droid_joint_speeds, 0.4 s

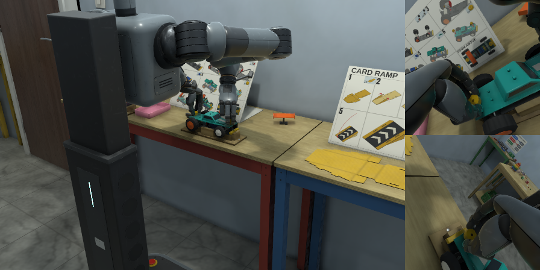R joints 74 43 -87 104 106 -100 -136, 419 -120 84, -3 -1 -100, -86 -51 3, 18, tips 16 29 123, 25 64 124, 6 63 124, -13 40 66. L joints 81 50 -118 136 19 -81 131, 415 54 85, 4 1 -100, -99 -11 -4, 17, tips 17 -29 123, 25 -62 125, 6 -64 124, -13 -40 66. Torso joints 695. Base. Camera -785 -938 673, 71 57 -41, 61 -79 -4

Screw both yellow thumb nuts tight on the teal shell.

[-0.25, 0.48, 0.27, 0.03, 0.49, 0.75, 1.25, 0.99, 0.003, 0.013, -0.007, -0.002, -0.009, -0.004, 0.000, -0.008, -0.005, 0.000, -0.002, -0.009, 0.32, 0.59, -0.48, -0.18, -0.94, 1.96, -1.25, 1.00, 0.003, -0.030, -0.009, -0.003, 0.015, -0.004, 0.000, 0.014, -0.004, 0.000, 0.000, -0.011, -0.003, 0.000, 0.000, 0.000]
